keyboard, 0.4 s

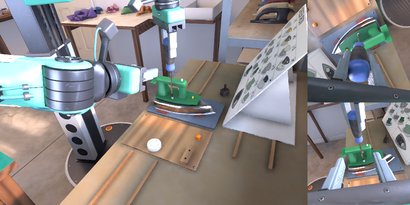R -51 222 442, 46 35 81, 87 1 -50, 52. L 22 230 570, -1 100 1, -36 -1 93, 29. Base. Camera 1254, -6 58 81, 99 11 0

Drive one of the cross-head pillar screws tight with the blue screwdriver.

L> d1 w1 q49 x11
